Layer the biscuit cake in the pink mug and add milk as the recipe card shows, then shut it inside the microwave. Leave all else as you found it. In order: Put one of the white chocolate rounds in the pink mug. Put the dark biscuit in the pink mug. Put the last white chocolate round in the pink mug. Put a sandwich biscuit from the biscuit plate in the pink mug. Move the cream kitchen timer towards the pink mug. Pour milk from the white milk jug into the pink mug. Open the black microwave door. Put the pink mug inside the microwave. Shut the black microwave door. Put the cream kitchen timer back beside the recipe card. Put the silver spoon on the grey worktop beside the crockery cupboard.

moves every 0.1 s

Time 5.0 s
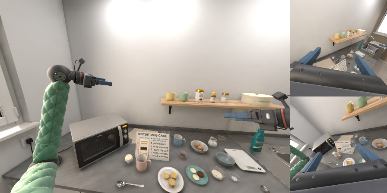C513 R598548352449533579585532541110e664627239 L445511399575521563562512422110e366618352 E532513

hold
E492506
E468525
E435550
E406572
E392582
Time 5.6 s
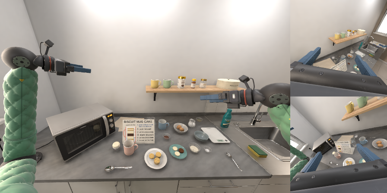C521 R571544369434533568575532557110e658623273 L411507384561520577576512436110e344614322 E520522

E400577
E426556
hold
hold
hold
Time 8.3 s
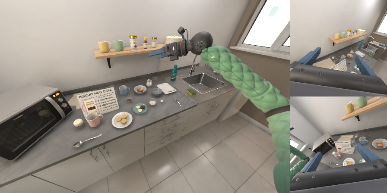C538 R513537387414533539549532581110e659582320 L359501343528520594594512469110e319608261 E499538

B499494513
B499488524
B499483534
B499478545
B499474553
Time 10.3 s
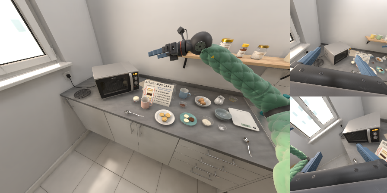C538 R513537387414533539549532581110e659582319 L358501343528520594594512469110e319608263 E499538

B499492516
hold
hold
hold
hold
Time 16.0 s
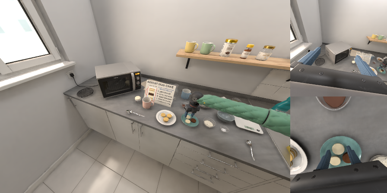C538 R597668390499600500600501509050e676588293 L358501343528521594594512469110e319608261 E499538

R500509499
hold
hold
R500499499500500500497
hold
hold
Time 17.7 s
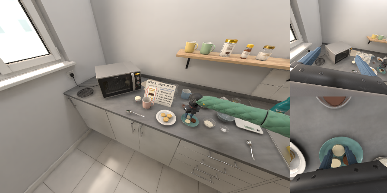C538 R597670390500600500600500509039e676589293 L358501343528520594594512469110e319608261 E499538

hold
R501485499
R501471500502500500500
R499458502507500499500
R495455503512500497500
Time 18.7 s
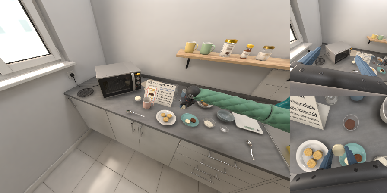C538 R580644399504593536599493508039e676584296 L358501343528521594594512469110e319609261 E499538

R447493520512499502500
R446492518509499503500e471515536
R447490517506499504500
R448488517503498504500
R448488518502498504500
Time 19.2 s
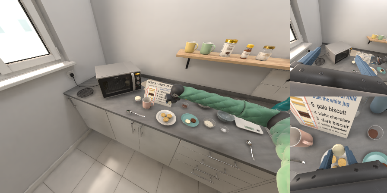C538 R552640409498589546599497510039e662592314 L359501343528521594594512469110e319609261 E499538

R451487518500499504500
R450487518499499504500e460505538
R450486519495499503500
R451488519492498501500
R452490518487498500500
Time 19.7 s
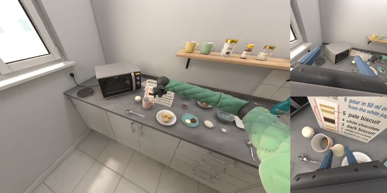C538 R528634418493591540599502512039e641594333 L359501343528521594594512469110e319608260 E499538

R455494517484499499500
R460498516483500498500
R466505513483500497500
R476514509483500496500
R484519506485499496500
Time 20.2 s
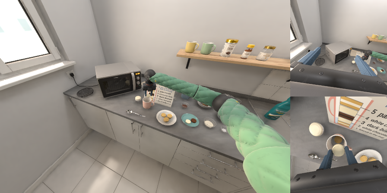C538 R508638426498600508599501512039e616593349 L359501342528521594594512469110e320608260 E499538

R491520503489499497500
R497516500495500499500
R501509499
R502502499500500500500
R501498499
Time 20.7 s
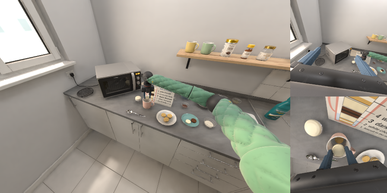C538 R507644427499600500599501512039e609595351 L360501342528520594594512469110e319608260 E499538

hold
hold
hold
R501507499
R501515498
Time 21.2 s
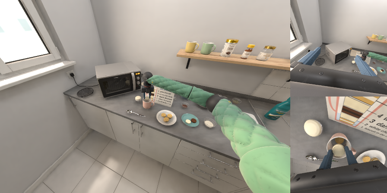C538 R507646427499600500599500512039e609595351 L359501342528520594594512469110e320608260 E499538

R501520498
R501519498500500500500
R501520498
R501522498
R501522499
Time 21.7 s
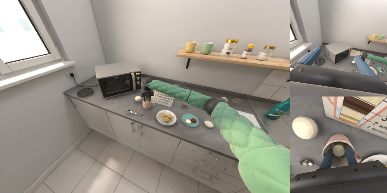C538 R506658427500600500599500512039e608600349 L359501342528520594594512469110e320608260 E499538

R501521499
R501516499
R501511499500500500506
R501505499
hold
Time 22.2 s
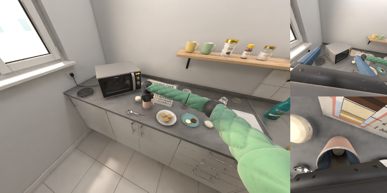C538 R506665427500600500599500512044e607604348 L359501342528520594594512469110e320608260 E499538

hold
R502498499500500500497
hold
hold
R501498499500500500497
hold
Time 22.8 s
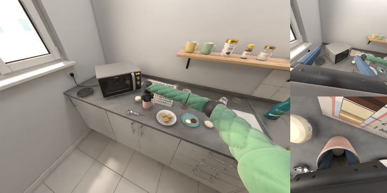C538 R507665427500600500599500512038e607604348 L359501342528520594594512469110e320608260 E499538

R501498499500500500497
hold
hold
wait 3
R501499499501500500497
R501498498
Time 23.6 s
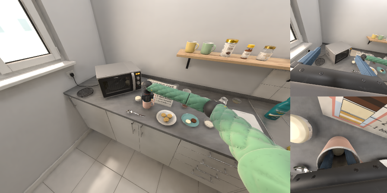C538 R507664427500600500599500512035e607604348 L359501342528520594594512469110e320608260 E499538

R501498498500500500500
hold
hold
hold
hold
hold
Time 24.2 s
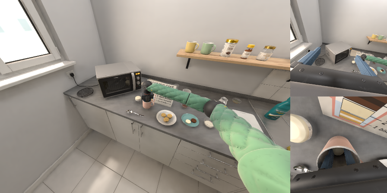C538 R507664427500600500599500512032e607604348 L359501342528520594594512469110e320608260 E499538

R501485499
R501471499
R501455499
R501451498501500500503
R504452498505498501500
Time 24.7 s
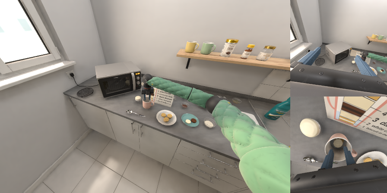C538 R507647427500600502599500512033e609597350 L359501342528520594594512469110e320608260 E499538

R508461495509495503506
R516472491513494503500
R523483487515493503500
R529492484515492502500
R533497482515491501504
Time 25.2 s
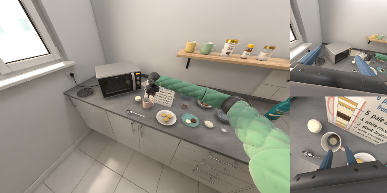C538 R515636422495597523597500523038e626593343 L360501342528520594594512469110e319608260 E499538

R537500479516491499500
R540501477515490497503
R544503475512489495500
R547505473509489494500
R550505473505490493500e540490467
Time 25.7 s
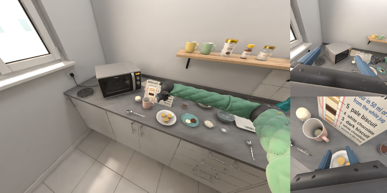C538 R538638409494589545590485541045e650591326 L359501342528520594594512469110e319608260 E499538

R549506474502490492504e536487469
R550507474500490491500e533487469
R550507474498490491500e530488469
R551507475497490491500e529486468
R551507476495490491503
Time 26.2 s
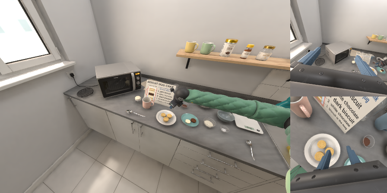C538 R563642396501590543578472557052e668584308 L359501343528520594594512469110e319608261 E499538

R553507476492489492500
R551507477490489493500
R552507479488490494500
R548507481486491496500
R544507483484491498500
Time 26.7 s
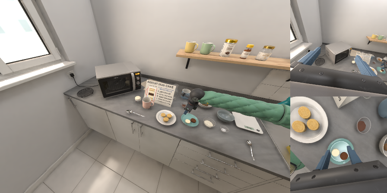C538 R589647386504597524563479575052e680577291 L358501343528520594594512469110e319609261 E499538

R542508485484490499500
R539510487485491501500e506492490
R536512489485492502500
R524514493489495502500
R511515496494497501500
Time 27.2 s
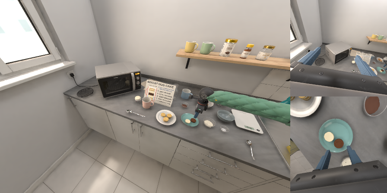C538 R605653381500600501552499585052e684573284 L358500343528520594594512469110e318608261 E499538

R504511498
hold
hold
hold
hold
hold
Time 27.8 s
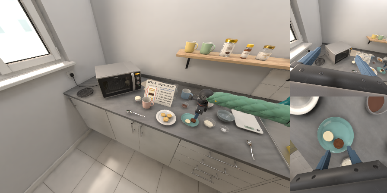C538 R605655380500600500552500586052e684574284 L358501343528520594594512469110e319608261 E499538

R500499500
hold
R500499499
hold
hold
R500510499
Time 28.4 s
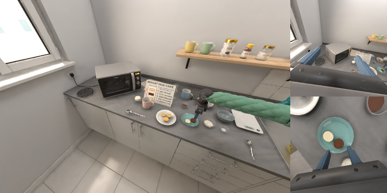C538 R605655380500600500552500586052e684574284 L358501343528520594594512469110e318608261 E499538

R499521500
R499525500
R500521500
R501518499
R501515499
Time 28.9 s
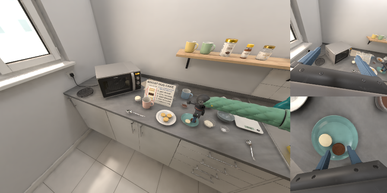C538 R605666381500600500552500586052e682578286 L358501343528521594594512469110e318608261 E499538

R500508499
hold
hold
R501499499500500500497
hold
hold
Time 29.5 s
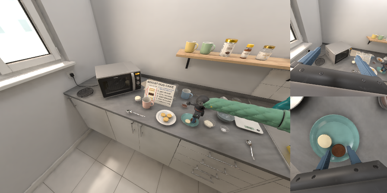C538 R605669381500600500552500586049e682579286 L358501343528520594594512469110e319608261 E499538

R500499499500500500497
hold
R500499499500500500497
hold
R501498499501500500497
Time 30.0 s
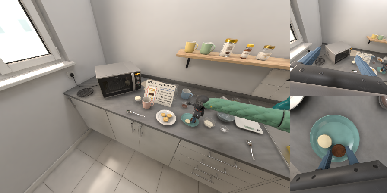C538 R605669381500600500552500586043e682579286 L358501343528520594594512469110e319608261 E499538

hold
R501499499500500500497
hold
R500499499
hold
hold
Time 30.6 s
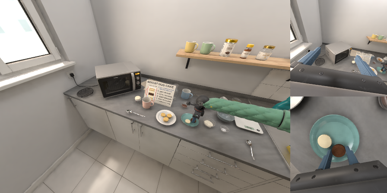C538 R605669381500600500552500586042e682579286 L358501343528521594594512469110e319608261 E499538

R500485499
R500469500502500500500
R498456502508500498500
R494452505513501497500e504485496
R481455511516501497500
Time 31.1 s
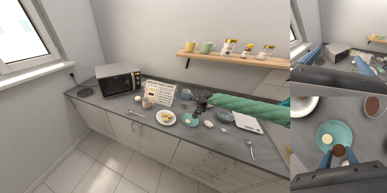C538 R604656381502600507552493585042e684574283 L358501343528520594594512469110e318608261 E499538

R467465517518501497500
R455480522518500498500
R448490524516500500500
R446496523513500502500e477516538
R445496522511500503500e474515540
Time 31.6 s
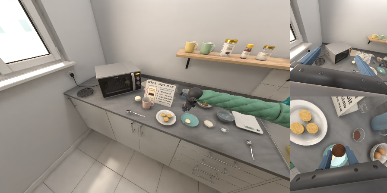C538 R581644393505593537552466578042e678577296 L358501343528521594594512469110e319608261 E499538

R446495521508500504500e471515541
R446494520505500505500e469515541
R447492520503500505500e466515541
R447491521502500505500e464512541
R447490521501500505500
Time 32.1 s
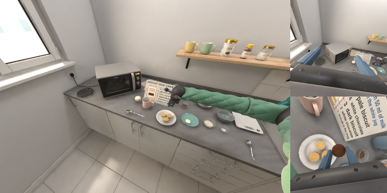C538 R553641405498589545555463575042e663584316 L359501343528521594594512469110e319608261 E499538

R448489522500500504500
R449488521496500503500
R449489521493500503500
R450490521489500501500
R451491522485500500500e441496544
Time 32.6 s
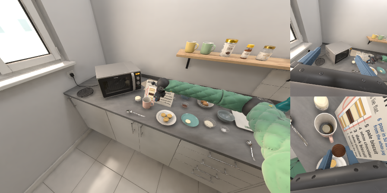C538 R526636417494593536557474578042e641587336 L359501342528521594594512469110e319608260 E499538

R455494521483500499500
R462500519482501497500
R469509515482501496500
R478516512484501496500
R489519506489500497500
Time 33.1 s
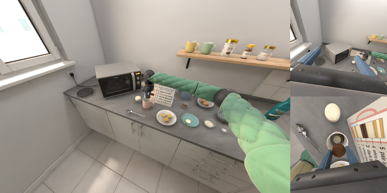C538 R508639426499600505557497582042e614585352 L359501342528521594594512469110e320608260 E499538

R497515502495500499500
R500509499498500500500
R501502499500500500500
hold
hold
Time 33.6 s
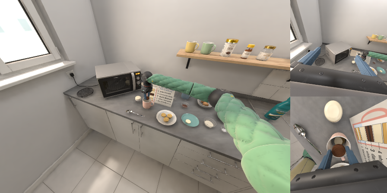C538 R506644427500600500557500582042e610587353 L359501342528520594594512469110e319608260 E499538

R501506499
R501513499
R501518499
R501517499
R501518498
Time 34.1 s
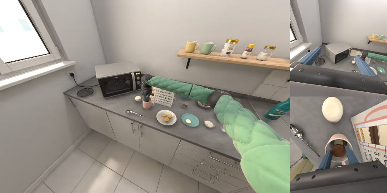C538 R506650427500600500557500582042e609590352 L359501342528521594594512469110e319608260 E499538

R501518498
R501519499
R501516499
R500513499
R500508499500500500505
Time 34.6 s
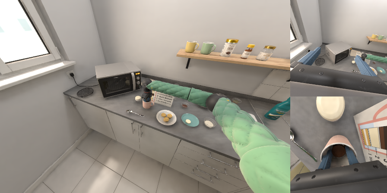C538 R506660427500600500557500582042e608594351 L359501342528520594594512469110e319608260 E499538

R501504499
hold
hold
R502499499501500500497
hold
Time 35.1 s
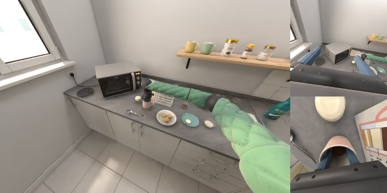C538 R506661427500600500557500582044e608595351 L359501342528520594594512469110e320608260 E499538

R501499499500500500497
R500499499500500500497
R501498499500500500497
R501498498500500500497
R501498498500500500497
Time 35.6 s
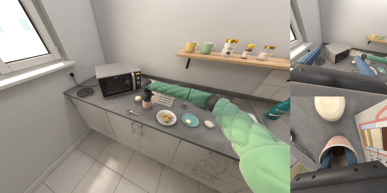C538 R506661427500600500557500582036e608595351 L359501342528520594594512469110e319608260 E499538

R501499499500500500497
hold
hold
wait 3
R501498498
hold
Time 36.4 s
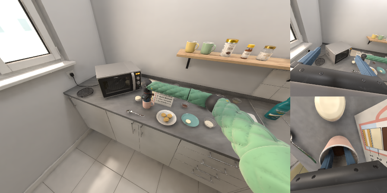C538 R506661427500600500557500582033e608595351 L359501342528520594594512469110e319608260 E499538

hold
hold
R501484499
R501469499
R501454499501500500500
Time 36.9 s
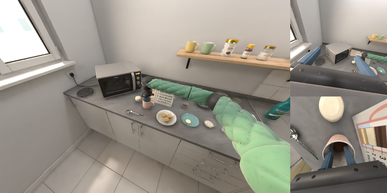C538 R506654427500600500557500582033e609592352 L359501342528520594594512469110e319608260 E499538

R502452497502501501503
R503456493507505503500
R506469488511509504500
R509482482513511505500
R511489477513512506503
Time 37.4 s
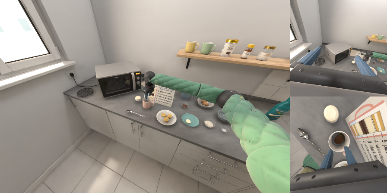C538 R509637421495598517568491573039e619586349 L360501342528520594594512469110e319608260 E499538

R514497474512512506500
R517499472512513507500
R520501471511514507500
R523503469509514507503
R528504468507515507500
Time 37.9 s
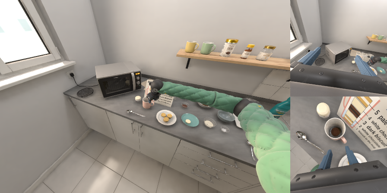C538 R518638407491592537584487552042e637591337 L359501342528520594594512469110e319608260 E499538

R532505468506516507500
R536506468503518507500
R539505469500518506504
R542505471498517505500e530502470
R545506473497518505500e532498468
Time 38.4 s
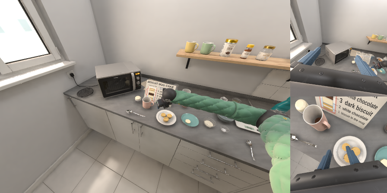C538 R537641391494590542597496523046e655596320 L359501343528520594594512469110e319608261 E499538

R547505477497518504500
R547505479496518504503
R548504482495518504500
R549505485494518503500
R547505487493517503500
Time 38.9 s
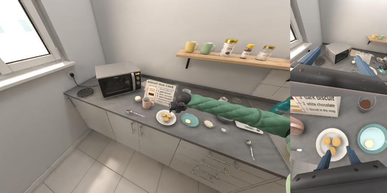C538 R558644383499593537600503494049e670593302 L359501343528520594594512469110e319608261 E499538

R545505489491516503500e517489478
R543505492489515502500e514488483
R540505494489514502500
R538507495488514503500
R536508496487514503500
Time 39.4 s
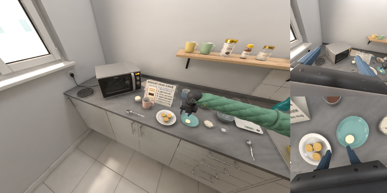C538 R582648379502599517593504464049e678587291 L358501343528520594594512469110e319609261 E499538

R535510497487513503500
R531512499488512502500
R522515499491509502500
R511516499495505501500
R504511499498502500500
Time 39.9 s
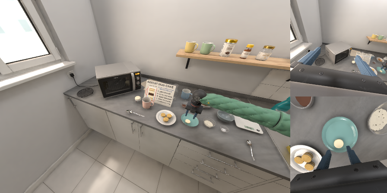C538 R592655378500600500586500449049e679587287 L358501343528521594594512469110e319608261 E499538

R501504499499501500500
hold
hold
R501510499
R501521499
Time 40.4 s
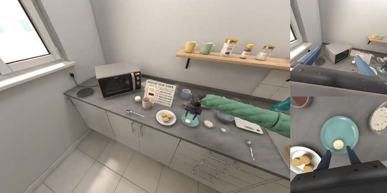C538 R593659378500600500586500448049e679588287 L358501343528520594594512469110e319608261 E499538

R501525499
R501520500
R501518499e496506505
R501515499
R501509499
